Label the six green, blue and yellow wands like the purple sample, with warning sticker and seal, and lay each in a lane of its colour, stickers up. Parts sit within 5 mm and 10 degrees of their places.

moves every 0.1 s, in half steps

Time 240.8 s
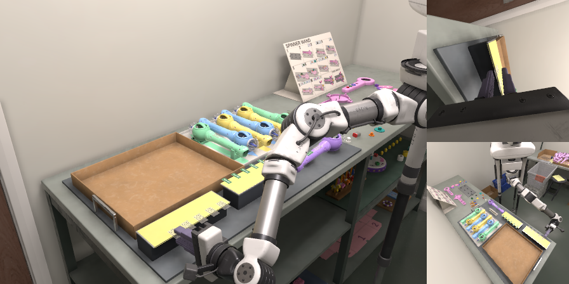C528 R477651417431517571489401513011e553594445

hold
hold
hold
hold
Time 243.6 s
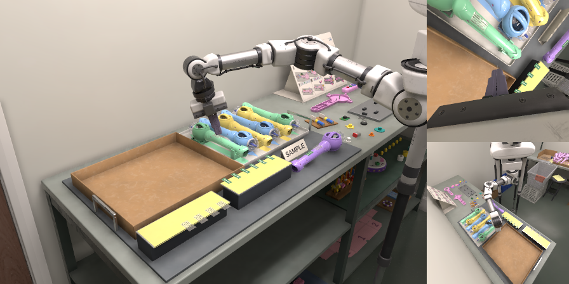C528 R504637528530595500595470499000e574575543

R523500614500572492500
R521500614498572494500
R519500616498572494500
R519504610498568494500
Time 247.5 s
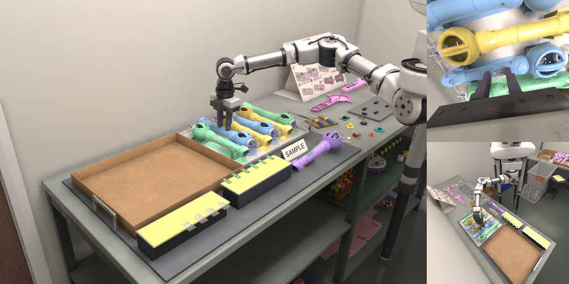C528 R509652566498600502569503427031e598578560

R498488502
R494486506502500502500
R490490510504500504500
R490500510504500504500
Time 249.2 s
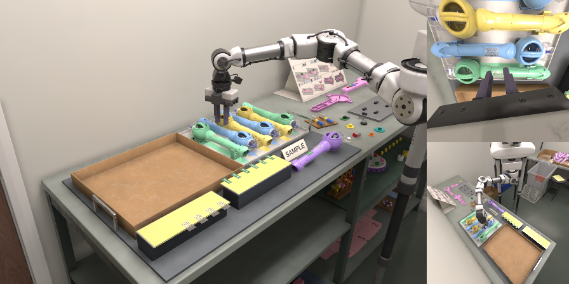C528 R506642553502600500588498452024e594573557

R497500374492426482500
R497500374496426486500
R497500374500428488500
R497498376500428490500
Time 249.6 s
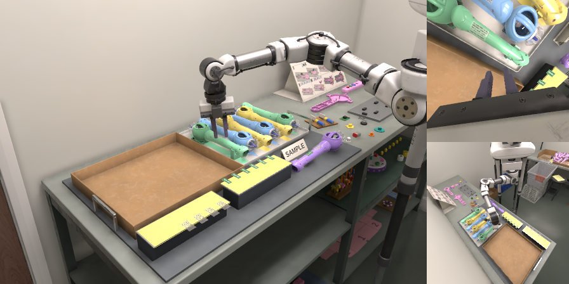C528 R505642529512599500599488498024e583573550

R495500378500428492500
R493500378502428492500
R493500378504426492500
R493498378506428492500
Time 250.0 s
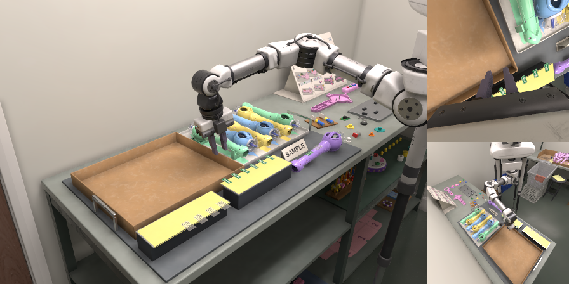C528 R503642500516598511581480555024e571573538

R493500380508428490500
R491500380512428490500
R491498380518428490500
R489496382522428490500
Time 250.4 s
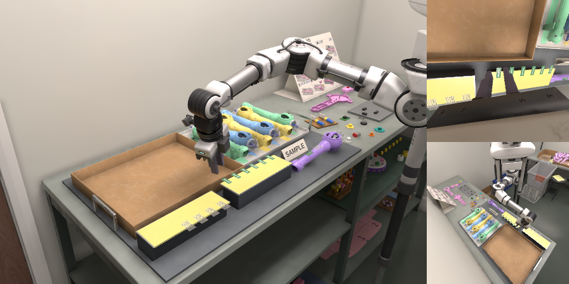C528 R501642474513595529541468586024e558572519

R487496384530428492500
R485496384536428496500
R483494382542426502500
R481494382548426508500
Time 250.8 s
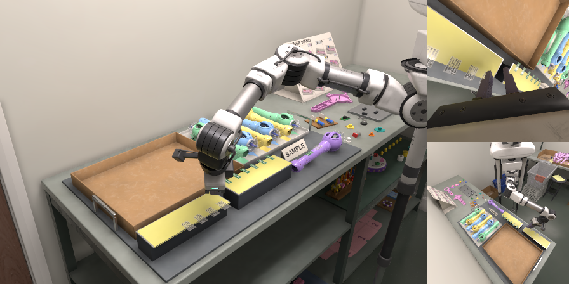C528 R498641449494583555492445583024e549572490

R479492382552428516500
R477492384554432524500
R479504392548436530500
R481520406540446530500
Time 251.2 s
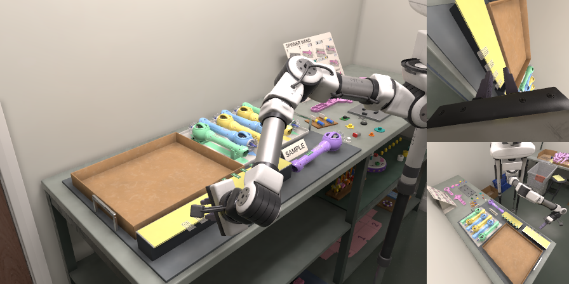C528 R494640424452554569469416544024e550572461

R480544452522466520500
R480556494
R486540514
R494516510500500500500
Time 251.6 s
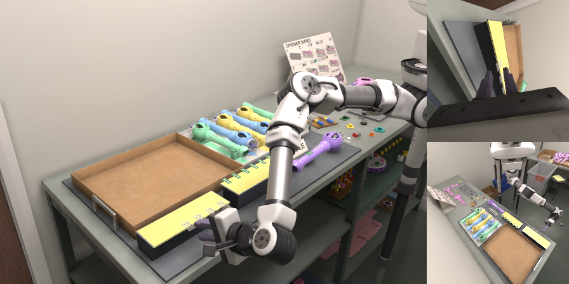C528 R490648418437542566471409531024e551579454

R498502504
hold
hold
hold
hold
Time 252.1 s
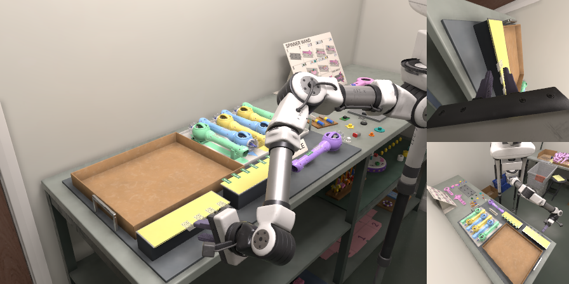C528 R490649419437542566471409530024e550579454

R496504504506500508500
R492508510514498516500
R488510512520498522500
R484508516522498522500
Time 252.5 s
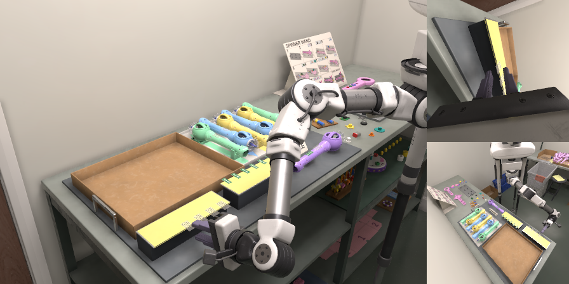C528 R488651421433527569482404520024e551582451

R482504518516498518500
R482502518510500512500
R490500510
hold
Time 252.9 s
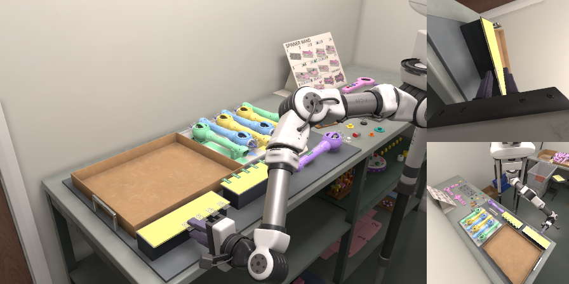C528 R485651424431517570489402513024e551586449

R500500500
R500500500500500500476
hold
hold
hold
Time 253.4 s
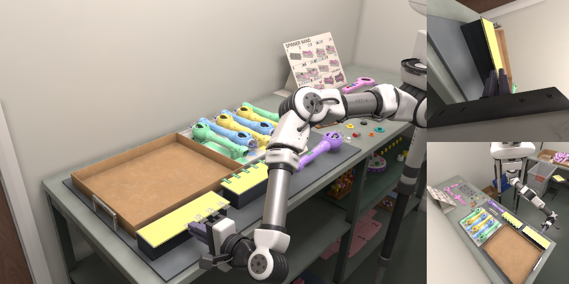C528 R485652424431518570488402513001e551586449

hold
hold
hold
hold
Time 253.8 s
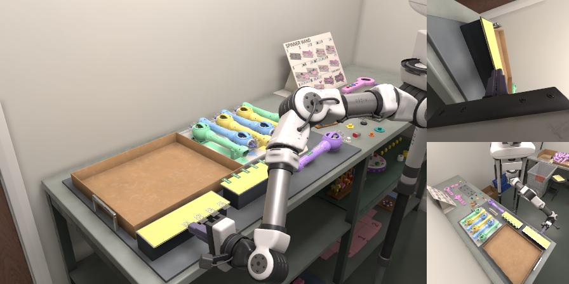C528 R485651424431517570489402513000e551586449

R498482502496498496500
R496464504488500488500
R492450508472500472500
R494448512460500458500
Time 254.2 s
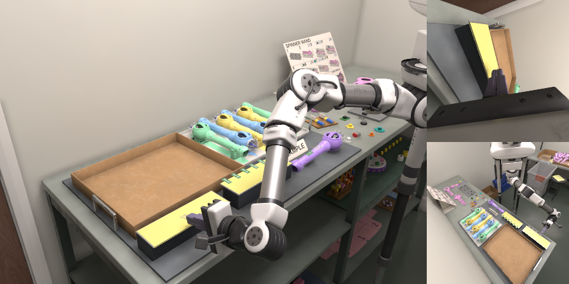C528 R484643425434536566475407527000e550577455

R500440526464500464500
R508444546474500474500
R519466576484500482500e503462614
R527490604488502488500e505482630
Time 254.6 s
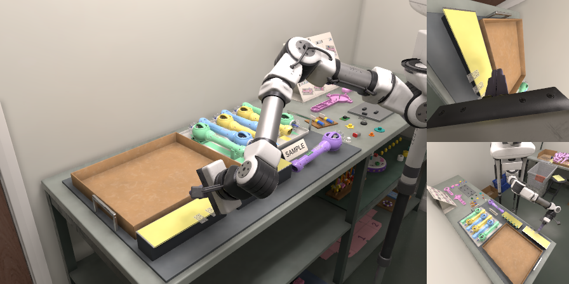C528 R487634437443559557459419542000e551564477

R531504618490502490500e513490634
R531504620490502490500e521498636
R533504618490502488500e531504636
R531504618490502488500e539516634
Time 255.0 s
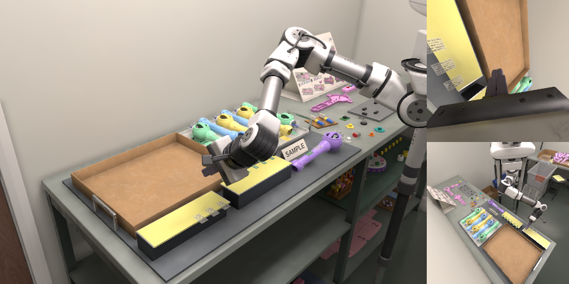C528 R494635463448567553454426549000e556563506

R531504618492500490500e551510626
R533504618492500490500e561520626
R533502616490502490500e571518617
R533502618490502490500e579508603
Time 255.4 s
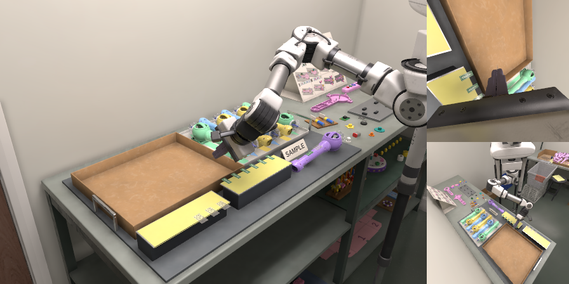C528 R501635488453574548449433554000e569567533

R531502618490502490500
R533502616490502490500
R533504616490502488500
R533502616492500488500
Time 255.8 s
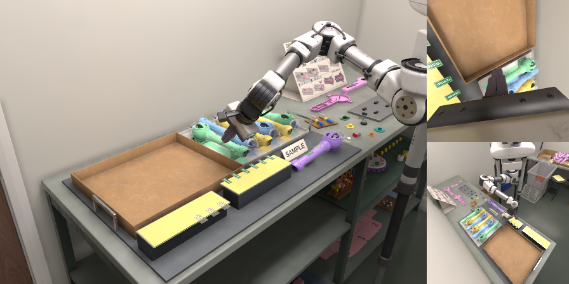C528 R508636513460581542445441559000e588566551

R533502616490500490500
R533502616490502490500
R531502618490502490500
R531502616490500490500
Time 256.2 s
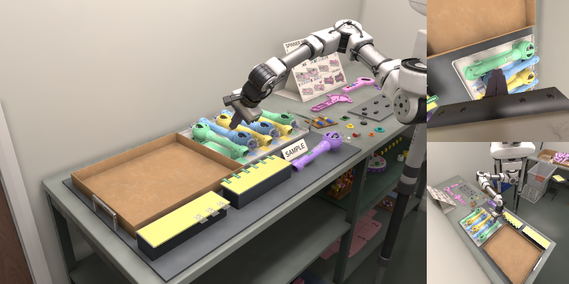C528 R514636535465586537441449563000e609566561

R533504616490500490500
R533504616490502490500
R533502616490502490500
R531504610492500492500
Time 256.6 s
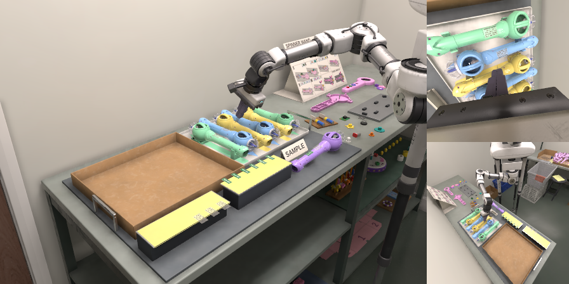C528 R523637563472591530438459567000e624569565

R523522582494500494500
R514540550496500496500
R506532522
R502512506
